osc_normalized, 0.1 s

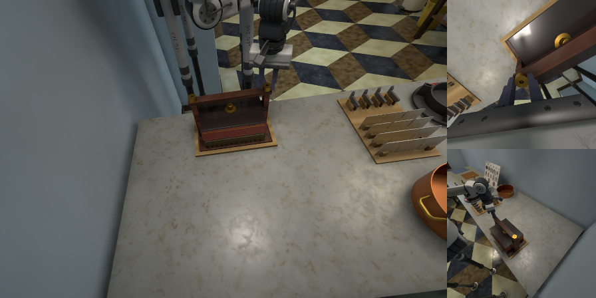R 475 194 201, 0 0 -100, -24 -97 0, 25. Base. Camera 998 95 623, -56 -8 -83, 0 100 -9

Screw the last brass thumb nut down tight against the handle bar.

[0.000, 0.000, 0.000, 0.000, 0.001, -0.356, 1.00, 0.000, 0.000, 0.000]
